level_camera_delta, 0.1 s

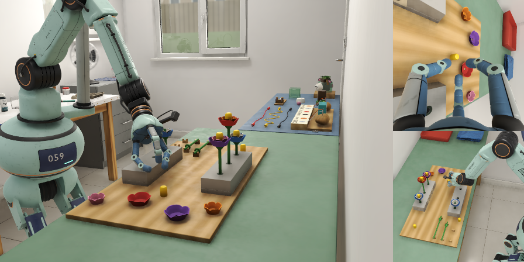R -114 321 929, 30 65 -70, -68 -37 -64, 34, tips 0 -25 147, 22 12 147, -21 13 146. Base. Camera 406, -1 25 97, 100 3 0

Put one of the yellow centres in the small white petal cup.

R504506491498501500501t500500500i500500500m500500500
